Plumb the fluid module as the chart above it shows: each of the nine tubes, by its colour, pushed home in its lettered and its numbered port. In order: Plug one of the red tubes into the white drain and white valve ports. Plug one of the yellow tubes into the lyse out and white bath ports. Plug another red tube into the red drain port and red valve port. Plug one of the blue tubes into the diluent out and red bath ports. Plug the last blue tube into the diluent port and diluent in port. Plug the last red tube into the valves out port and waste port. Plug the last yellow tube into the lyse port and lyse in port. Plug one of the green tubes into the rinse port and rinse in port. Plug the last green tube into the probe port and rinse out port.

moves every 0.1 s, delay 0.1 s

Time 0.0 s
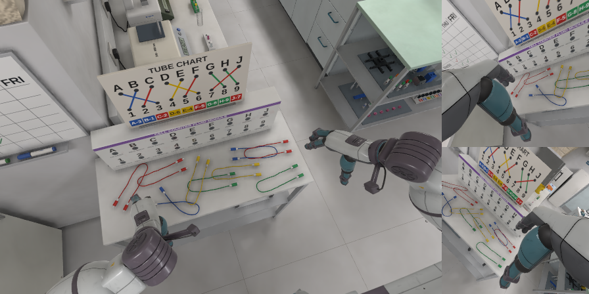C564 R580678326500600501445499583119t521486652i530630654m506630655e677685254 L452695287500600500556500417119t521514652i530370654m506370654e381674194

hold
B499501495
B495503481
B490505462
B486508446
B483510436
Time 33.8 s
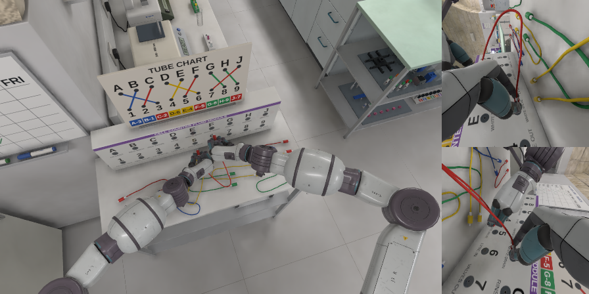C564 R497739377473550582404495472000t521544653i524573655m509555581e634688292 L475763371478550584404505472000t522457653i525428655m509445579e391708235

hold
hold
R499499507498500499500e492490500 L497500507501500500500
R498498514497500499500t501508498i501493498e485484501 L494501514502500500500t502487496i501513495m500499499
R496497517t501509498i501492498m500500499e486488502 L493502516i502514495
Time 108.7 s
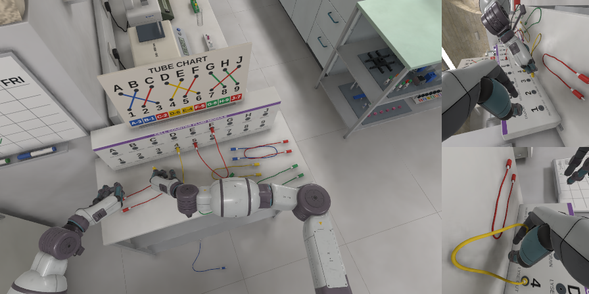C564 R442770354500567574400496504008t521538653i523579655m509554593e581735308 L396735325478550584404505472007t521462653i524422655m509446593e363716165

R499504504480496501500
R500503503482497501500
R500503503485498500500m500500501e497496500
R500502502491499500500
hold
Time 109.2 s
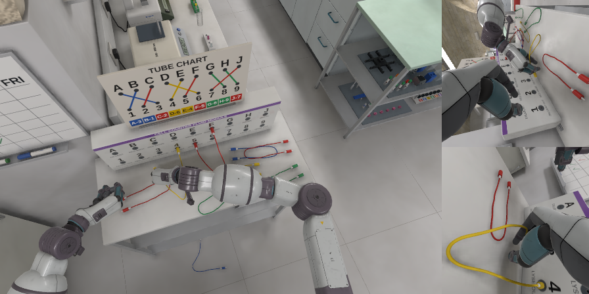C564 R442773355496587550400495499008t521538653i523578655m508554592e580733309 L396735325478550584404505472007t521462653i524422655m509446593e363716165

Ri500500499
hold
Rm501501500
Ri501503500
hold
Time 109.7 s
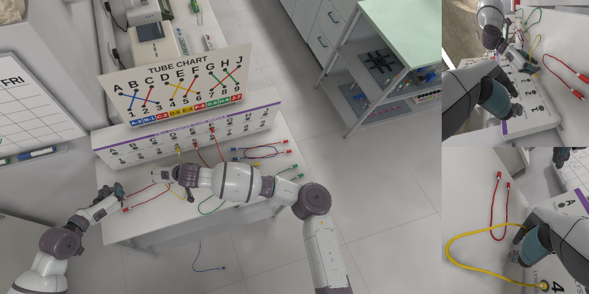C564 R442773355495588547400495499008t521538653i524578654m508555593e580732309 L396735325478550584404505472007t521462653i524422655m509446593e363716165

Ri501503500
Ri501503500
Ri501504500
Ri501504500
Ri501505501
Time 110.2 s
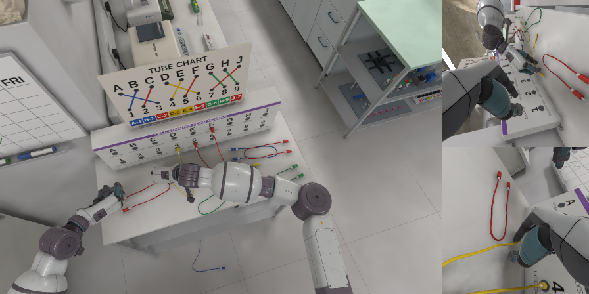C564 R442773355495588547400495499010t521538653i525583654m509555593e580732309 L396735325478550584404505472007t521462653i524422655m509446593e363716165

Ri502505501
Ri502505501
Ri502504500
Ri502504500
Ri502504500
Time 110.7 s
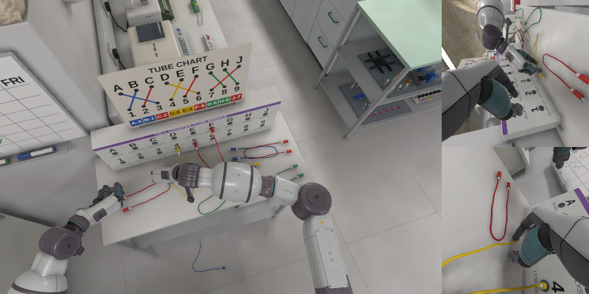C564 R442773355495588547400495499014t521538653i528590655m509555593e580732309 L396735325478550584404505472007t521462653i524422655m509446593e363716165

Ri501505500
Ri500505500
Ri500505500
R500497499i493502499m499499500
R501481496i492497499
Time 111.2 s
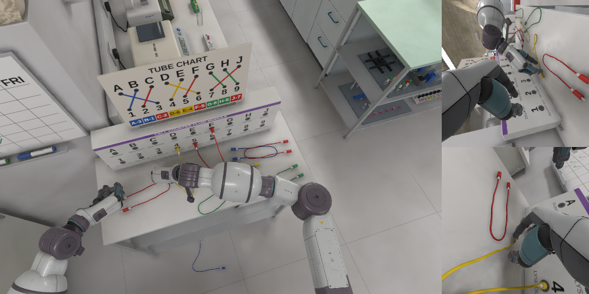C564 R442773355495588547400495499018t521538653i529598655m509555593e580732309 L396735325478550584404505472007t521462653i524422655m509446593e363716165

R504463494i494492500
R513451492505498501500i499490500e517475501
R522451491510495502500i501489500e528476501
R532452492514493502500i501489500e541479499
R538456494516492503500i500499500e547485497 L503501501500499500500
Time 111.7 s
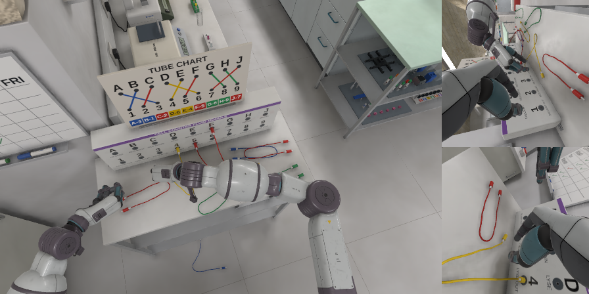C564 R448753351491583555400494494012t521538653i523586655m508554593e591722309 L396735325478550584404505472007t521462653i524422655m509446593e363716165

R542459497518491503500t500505499i500497499m500500498e554488494 L507504506500494500500
R542467498517490503500t500501500i500497500m500501500e553494492 L513508511499489500500
R533480502511492502500t500499500e542496492 L517508514500487500500
R522494505505495501500i500497500m500500501e528500494 L517508513500487500500
R513502506503496501500t500501500 L516508512500487500500
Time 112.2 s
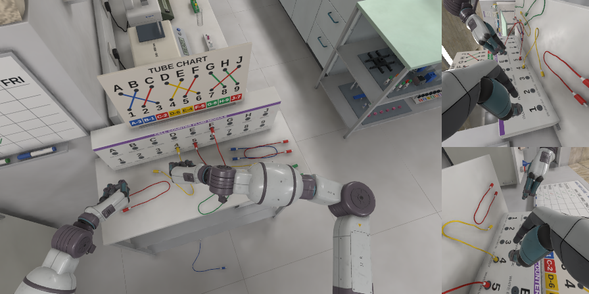C564 R465736350480566572402493479008t521540653i523581655m508555592e611719306 L400738329468551580408505460007t521462653i524422655m509446593e363713168

R511503505502496500500t501506499i501495499m500500498 L514509513500487501500
R514501505502496500500t501500500i500500501m501500500e508501497 L517509515500486501500e502510528
R519501507503495501500t500502499i500497499m500500499e521504494 L521510518500482500500e504516538
R522503508504494502500t500496500i500501500m500500501e526505492 L525513521501479500500
R526504510504493502500t500497501 L529514526501475501500e514516562
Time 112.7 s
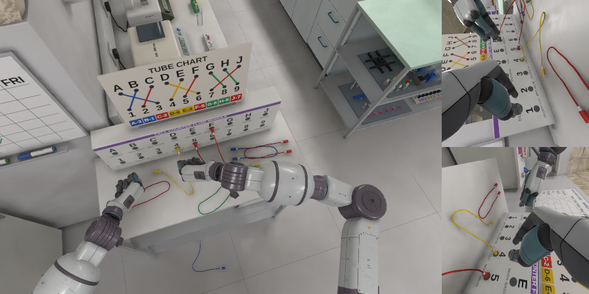C564 R472737353474562573404493471005t522541653i523578655m509554592e620720303 L407742335449551569421504439007t521462653i524422655m509446593e365714181

R528502511505492502500i500501501m500500501 L532515530501472501500
R530504511505492501500 L534519532500470501500
R531504512505491501500 L534519533500469501500
R530503511505491502500 L532522532500470501500e548508584
R528503511505492502500 L529528530500471501500e552510577
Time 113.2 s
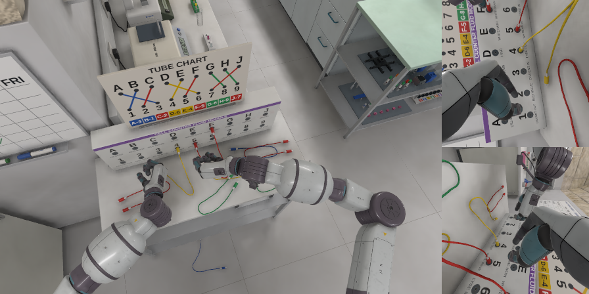C564 R486738358462555574409494458008t522538654i524578655m509554593e635723298 L422751349423551539458505410007t521462653i524422655m509446593e378721218

R520502508504494501500 L519533522500478501500e543514556
R511502504 L507535512499488501500e525517530
R502499501 L497526504500495501500e509512510
L497514500
L499502500500500500500
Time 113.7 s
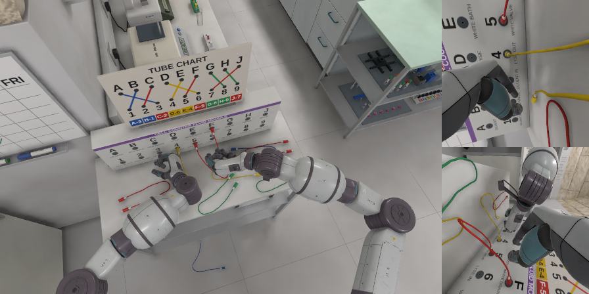C564 R494739361455550573414495450008t522538654i524578655m509554593e643726294 L429766357414550513488505401007t521462653i524422655m509446593e394727241

L501500500
hold
hold
hold
L500503500
